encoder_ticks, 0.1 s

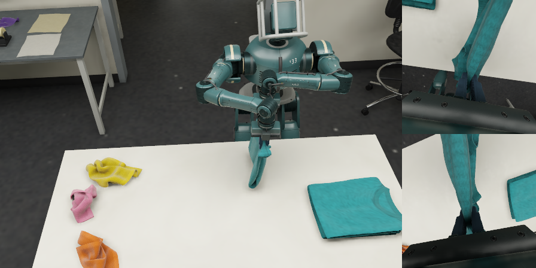R joints 103 26 -86 78 -80 102 -122, 520 -122 1079, -1 0 -100, 8 100 0, 12. L joints 107 0 -83 91 107 -95 89, 349 -94 1079, 0 -1 -100, -7 -100 1, 10. Torso joints 383. Base. Camera 1621 -370 2281, -70 0 -71, 3 100 -4
3220,2341,1066,2934,1136,3206,664,12,3265,2044,1099,3081,3267,965,3061,10,383,0,0,2048

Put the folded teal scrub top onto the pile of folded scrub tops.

3242,2336,1077,2909,1152,3229,702,7,3278,2063,1127,3073,3287,930,2995,6,383,0,0,2048
